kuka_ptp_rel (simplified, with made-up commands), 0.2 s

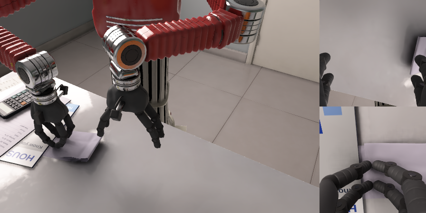R joints 88 35 -93 92 82 -82 -22, 555 -159 15, 0 0 -100, 16 99 0, 0, tips 19 -9 146, 18 8 146, -18 8 146, -18 -7 146. L joints 95 18 -86 75 -93 92 -42, 603 67 110, 0 0 -100, -16 -99 0, 126, tips 18 74 147, 18 -74 147, -18 -74 147, -18 74 146. Torso joints 333. Camera 1118 184 620, -77 -7 -63, -9 100 1

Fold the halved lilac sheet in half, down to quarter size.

R: PTP_REL {A1 0.00, A2 0.04, A3 0.01, A4 -0.02, A5 0.00, A6 0.00, A7 -0.06}
R: GRIP(1.4)
